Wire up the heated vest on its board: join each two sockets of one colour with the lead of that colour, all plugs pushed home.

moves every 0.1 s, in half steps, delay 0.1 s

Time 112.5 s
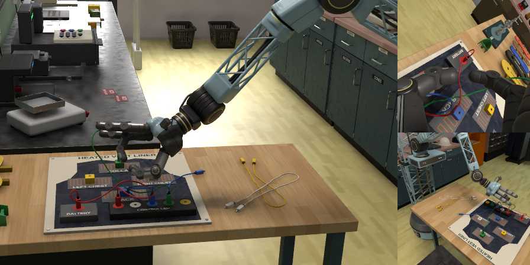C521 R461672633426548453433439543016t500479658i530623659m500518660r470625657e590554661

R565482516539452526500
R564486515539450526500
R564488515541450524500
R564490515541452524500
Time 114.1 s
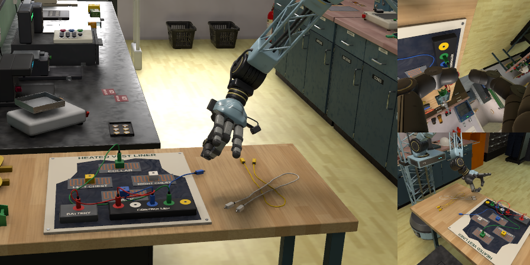C521 R516672645463575444539458418016t500479658i530623659m500518660r470625657e610534650

R561546512540454523500
R552562509536462521500e506516458
R542574506528470517500e492532459
R527576502517480510500e479542468
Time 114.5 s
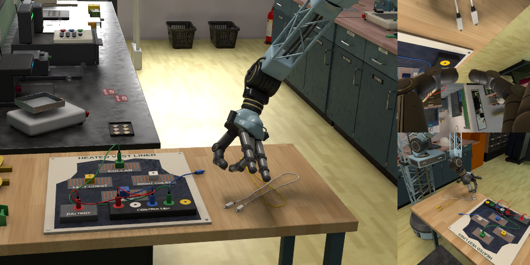C521 R528685647465582454566487426016t500479658i530623659m500518660r470625657e611537642

R512566503508490504500e474542479
R504544502
R503526500
R500512500
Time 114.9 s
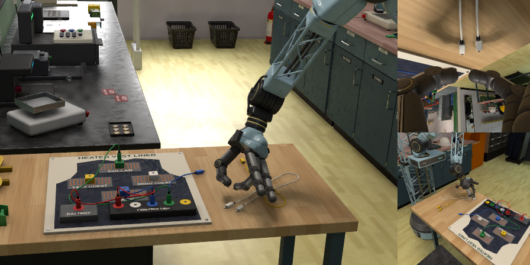C521 R529695648466582455570491429016t500479658i530623659m500518660r470625657e607544639

R500504500
hold
hold
hold
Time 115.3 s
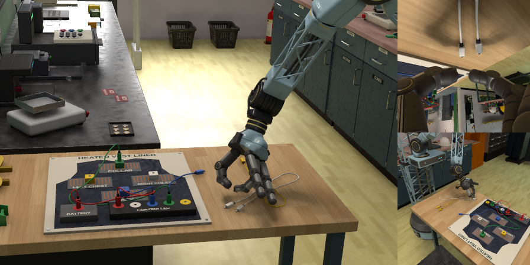C521 R529696648466582455570491429016t500479658i530623659m500518660r470625657e607545639

R504510505500494500500t500499500m500502500
R507522510500488500500
R510528513500486500500
R510526513498486501500
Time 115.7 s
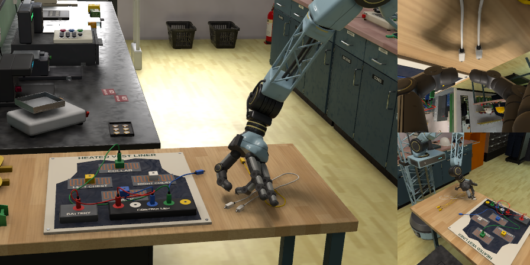C521 R531700649469583453575491434018t500479658i530623659m500520660r470625657e603548640

R511526512498488501500
R510526510498488501500
R505528506500492500500
R501524502
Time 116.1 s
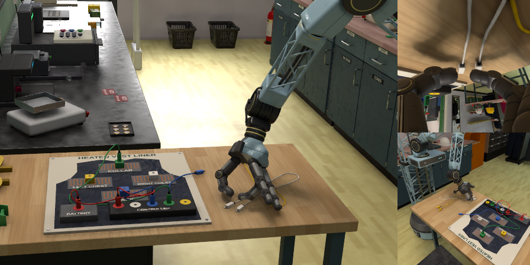C521 R532705651472582450580491440018t500478658i530623659m500520660r470625657e599553642

R498518497
R495510494
R490502490
R486502485i500502498
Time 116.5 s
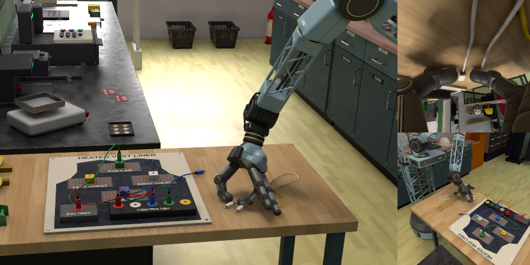C521 R531708650472582450580491441018t500478658i530623659m500520660r470625657e598555641

R489506488i500503497
R494508495i500502498
R498508497i500503498
Rt500499502i500503497
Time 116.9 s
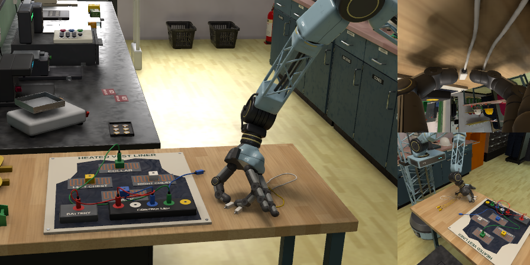C521 R530708649472582450580491441017t500479656i530625657m500519659r470625657e597556641

Ri500503497
Ri500500499m500501501
Rt500497503i500499501
Rt500500502i500498502m500499501
Rt500503502m500496501
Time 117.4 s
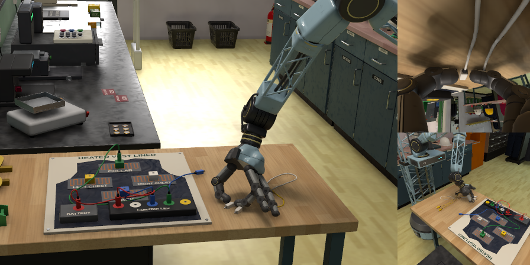C521 R530708649472582450580491440016t500480656i530626656m500519659r470625657e598556641

hold
Rt500503501m500495500
Rt500503501m500495500
Rt500498501m500499500
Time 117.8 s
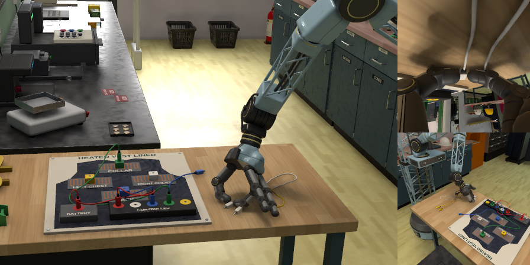C521 R530708649472582450580491440009t500483657i530626656m500515660r470625657e598556641

Rt500503498i500496504m500492495r500498502
Rt500508495i500493506m500485490r500494505
Rt500511494m500480488r500491508
R502500499i500492507m500482490r500492507
R500494500t500512494m500482490r500492506
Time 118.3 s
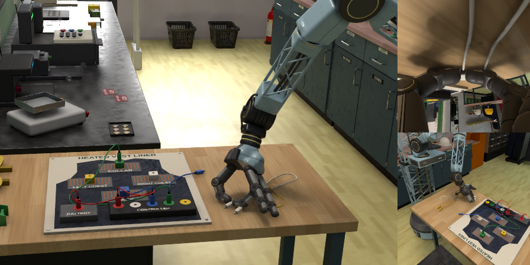C521 R530708648473582450580490441006t500483656i530624658m500512658r470618663e597556641

R499488498i500493506m500482490r500492506
R500482500t500513494i500491507m500481489r500494504
R500478500i500491507
R500476500t500509496i500492506m500486493r500499501e512486496
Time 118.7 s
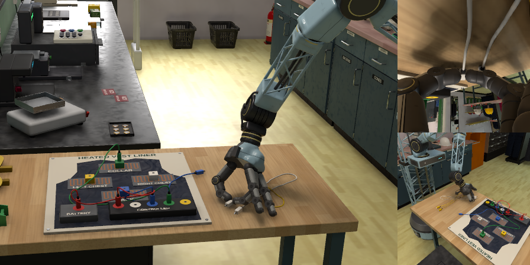C521 R530706648472582450580491441005t500484657i530615665m500512659r470607671e599553641

R500476500t500505498i500492505m500491496r500501500
R500480500i500495503
R500488500
Ri500495503r500501499
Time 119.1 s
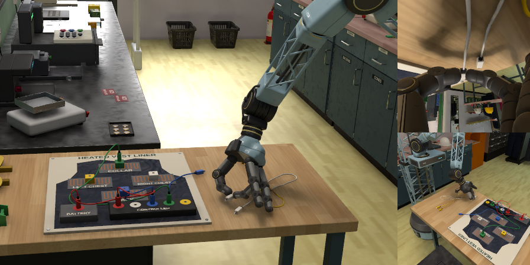C521 R530701648472582450580491440006t500484657i530607671m500513660r470606672e601550641

R500500500
hold
R501496502
R500488500
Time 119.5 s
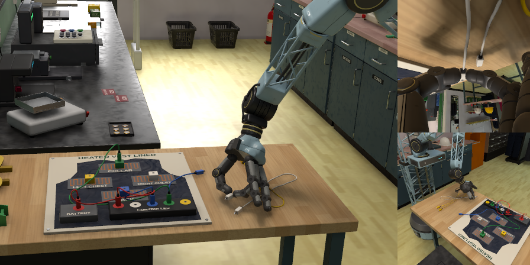C521 R530701648472582450580491440006t500484657i530602673m500513660r470603673e602550641

R500476500
R498456501497502500500
R493436500493506498500
R483420498483516490500
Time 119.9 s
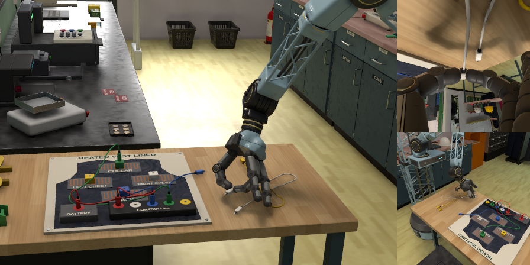C521 R530694648472581449579490440006t500484657i530602674m500513660r470603674e605544643

R474414495474526485500e516460535
R464426495464534479500t500506496
R458442491456540475500t500508495m500488493
R456456491454544475500t500509495m500486492
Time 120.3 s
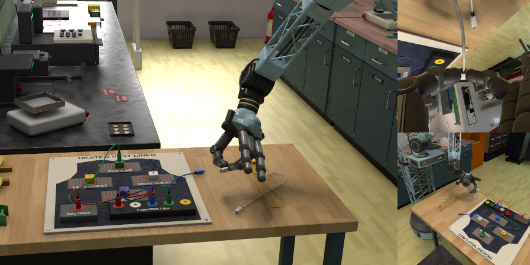C521 R523677647470573439562467429006t500484657i530602674m500513660r470603674e606537652

R457466492452546476500t500510494m500484491
R458474491452546476500t500511493m500482489
R457480492452544476500t500512492m500480488
R456484491452544476500m500481488
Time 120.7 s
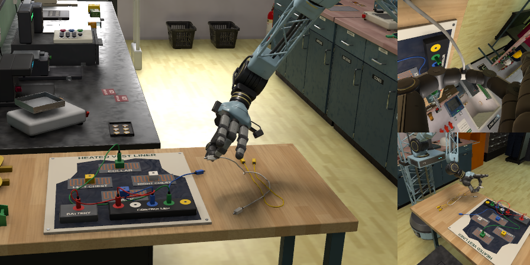C521 R514669644460557428528433431005t500484657i530602674m500512660r470603674e602538660

R457486490452546476500t500513492m500480488
R459490488454546475500e483514518
R459492488454546475500
R460494487454546475500
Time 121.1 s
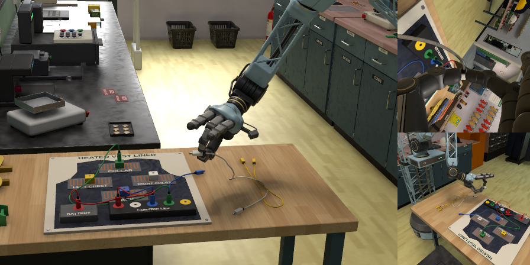C521 R504666642445541427493411455005t500484657i530602674m500512660r470603674e598541665

R460496490454546475500
R459498488454546475500
R458500487455548476500
R459502486455548476500
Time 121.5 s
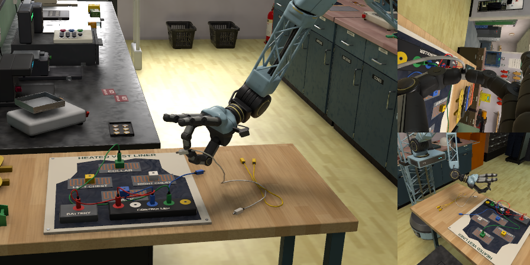C521 R495664640429530436465406495005t500484657i530602674m500512660r470603674e596542668

R459504486454546475500
R459504486454546475500
R459506486455548474500t500513493m500479487e499506486
R459508486455548474500e501506482
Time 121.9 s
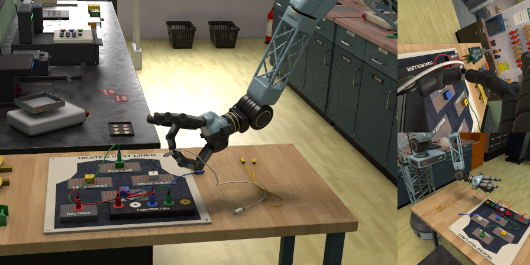C521 R485665637415526453454420540005t500484657i530602674m500512660r470603674e595544668

R458510484455546474500
R456514485455546474500
R456516485455546474500
R458520484455546474500
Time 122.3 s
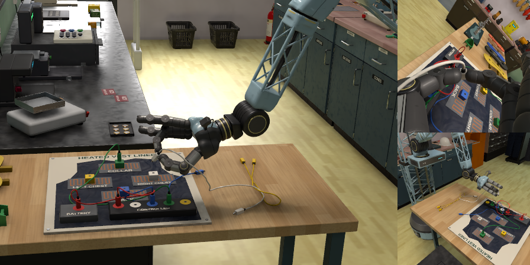C521 R475667635409531474461450577005t500484657i530602674m500513660r470603674e595546666

R458526484457546472500
R461536484459542476500
R466546485464538479500
R476556491475528484500
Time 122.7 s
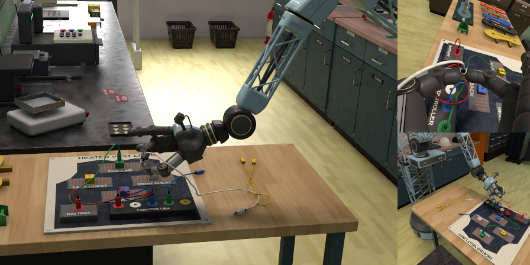C521 R466673632410542491483484597005t500484657i530602674m500513660r470603674e592552661

R485554494484516489500
R495542496
R500528500499502498500t500511494i500499500m500481489
R502512499t500508496i500498501m500486493r500504497
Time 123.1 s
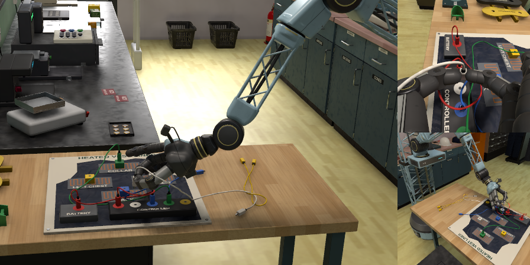C521 R463683631412547496492495600005t500484657i530602674m500513660r470603674e588558660

Rt500506497i500498501m500490495
Ri500497501r500505497
Ri500498501
hold
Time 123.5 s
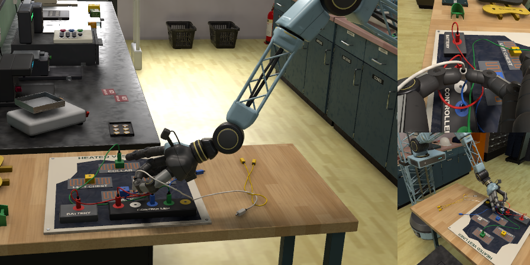C521 R464684631412547496493494600006t500484657i530599675m500513660r470603674e588559659

Ri500498501
Ri500499500
hold
R500506500499500496500i500499500
R501514502500500490500i500498501
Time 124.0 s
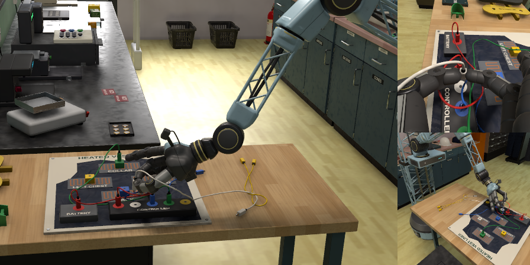C521 R464685631412548496492494600006t500484657i530597675m500513660r470607671e588559660

R500520503500500487500
R500524500500500487500
R500524500
R500522500499500496500
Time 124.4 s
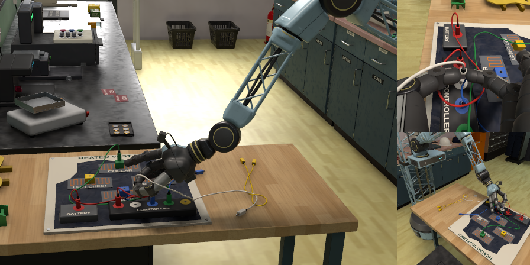C521 R464689631417555496492495600006t500484657i530595676m500513660r470607671e587560659

R501518502500500497500
R501514502
R502510499
R500508500
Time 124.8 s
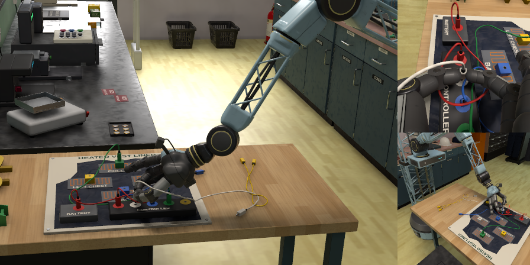C521 R464693632417556496492495600006t500484657i530595676m500513660r470607671e586562658

R500508500
R500508500
hold
Rt500507496m500487493
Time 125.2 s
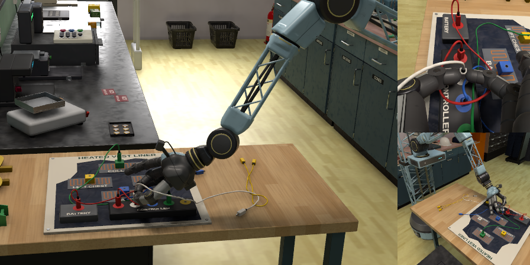C521 R464695632417556496492495600006t500484657i530595676m500513660r470607671e586563658

Rt500509496m500485492r500501499
Rt500510495m500483490
Rt500512493m500480488
R498504501t500513492m500479486
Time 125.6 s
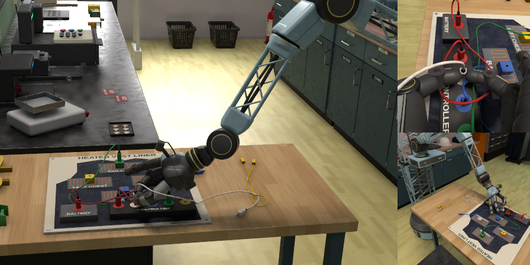C521 R464695631417556496492495600005t500484657i530595676m500512660r470605672e586563658

R498508501
R498512501m500479487e498508494
R498514501i500499500
R498516501
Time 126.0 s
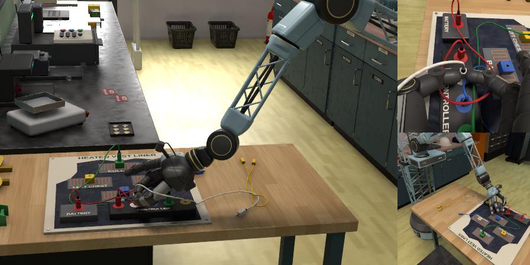C521 R464695631417556496492495600005t500484657i530595676m500512660r470603673e586564658

R498518501
R498520501
R498522501
R498524501
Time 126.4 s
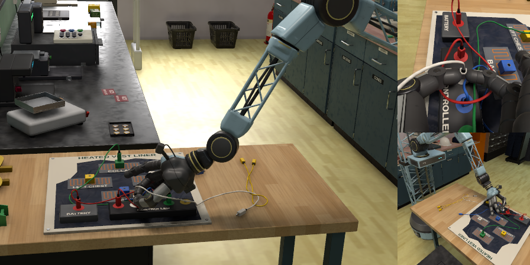C521 R464696631417556496492495600005t500484657i530594677m500513660r470603673e585565658

hold
hold
R498512501t500512494i500502499m500480488r500504498
R498502501t500507497i500512494m500488493r500506496
R498500501t500499500i500517491m500499499r500512491
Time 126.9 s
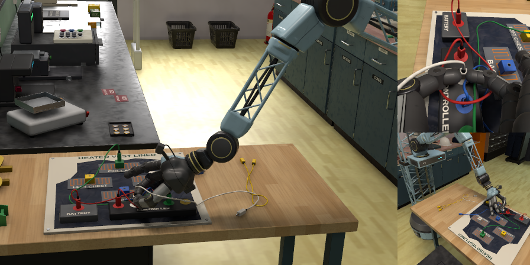C521 R464696631417556496492495600005t500484657i530595676m500513660r470605672e585565658

R498498501t500496501i500522487m500505501r500516487
R503494500t500495501i500518487m500506501r500514489
R508482501i500513489m500505500r500511491
R518462504499498498500t500497501i500506495
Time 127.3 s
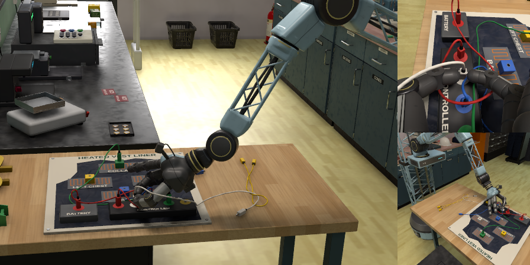C521 R464695632417556496492495600013t500481658i530619662m500517660r470621660e586563658

R524440509501496494500i500508493m500501500
R532420523502492489500t500498500i500505496m500499500
R536406535503486480500i500503497m500499500
R540404553506478471500t500499500
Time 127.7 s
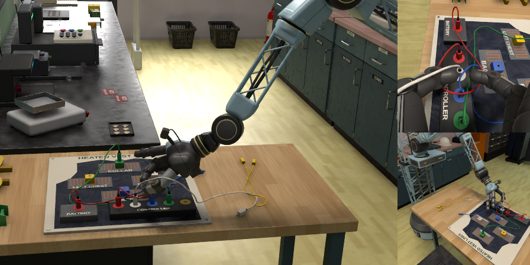C521 R470682635421561493487495599017t500479658i530624658m500519660r470624657e594547665

R542408566510472463500
R541422574513468458500
R541436577516468458500t500501500
R540452580520468457500
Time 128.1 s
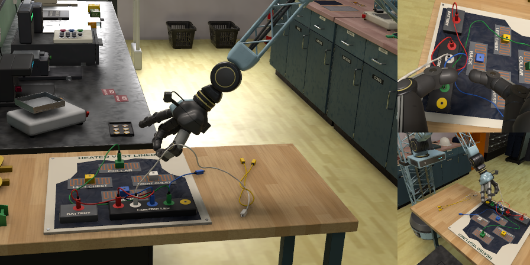C521 R479664648441579485466493594017t500478658i530624657m500518660r470624657e605531676

R541464584526466455500e509488518
R543476583530466453500t500501500e493504508
R543486588534468455500
R542498586539472456500
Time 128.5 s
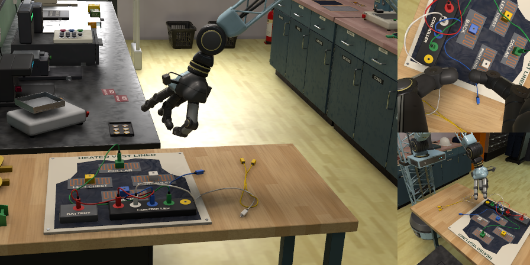C521 R489658666472595491442490581016t500479658i530624657m500518660r470624657e605530678

R541510584544474455500
R539524581546476455500
R537540580546480455500
R537560572546484458500
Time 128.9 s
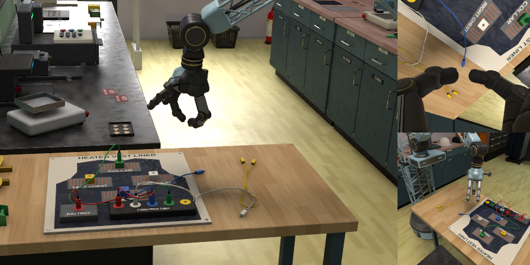C521 R498661685501598519425488565015t500479658i530624657m500518660r470624657e597540671

R534584565546488461500
R527602552539492468500
R518610534527494480500
R511602522516496488500
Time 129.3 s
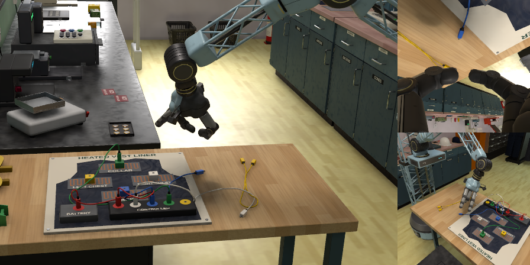C521 R505679698522586546418491556015t500479658i530624657m500518660r470624657e586560662

R506584508
R502560503504500499500
R501536502
R500518500
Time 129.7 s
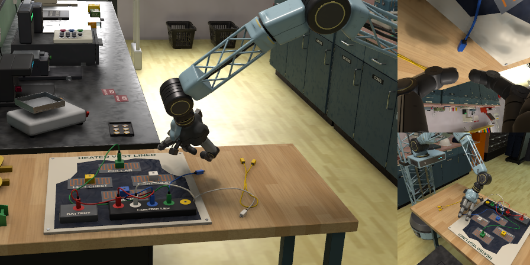C521 R506695700525582551417491555015t500479658i530624657m500518660r470624657e582571660

hold
hold
R500502500
R498512501498510501500
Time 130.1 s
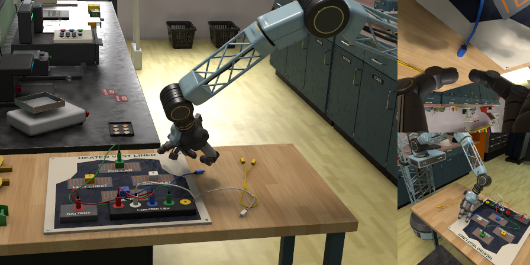C521 R506696700524582551417491555015t500479658i530624657m500518660r470624657e582571660

R500522503497522502500
R499528506497528502500
R500526503497528502500
R500526503497528502500
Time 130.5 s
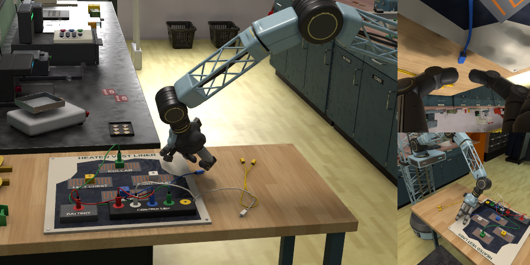C521 R506701700532584544428491569015t500479658i530624657m500518660r470624657e578578663

R500526503497526502500
R500526503498516501500
R498526501
R500522500
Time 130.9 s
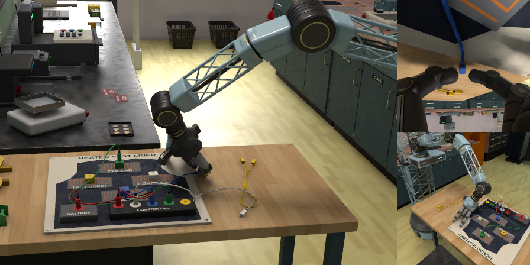C521 R505707700536585539438491578015t500479658i530625656m500518660r470624657e576584666

R502520499
R501516502
hold
Ri500497503
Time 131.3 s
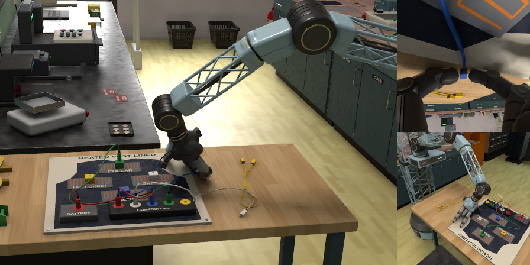C521 R506708700534585540438488578015t500480657i530627654m500518660r470624657e576584665

Ri500496504
Rt500501501i500497503m500498500
Rt500504501m500495500
hold
Rt500504501i500498502m500495500
Rt500500499i500497502m500497498
